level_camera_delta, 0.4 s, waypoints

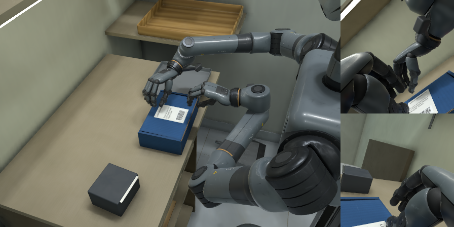R -78 759 866, -21 80 -56, -77 -49 -41, 17, tips 16 31 124, 25 64 125, 6 65 125, -14 65 121. L 61 732 837, -64 74 19, 71 67 -23, 17, tips 17 -30 124, 25 -63 124, 6 -64 124, -14 -64 121. Base. Camera 880, -3 68 73, 100 4 0

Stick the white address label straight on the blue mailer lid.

R513509582500500500491t500503499i500496500m500496499r500496500 L500501500500500500501t500500499i500500500m500501500r500500500 B500500500
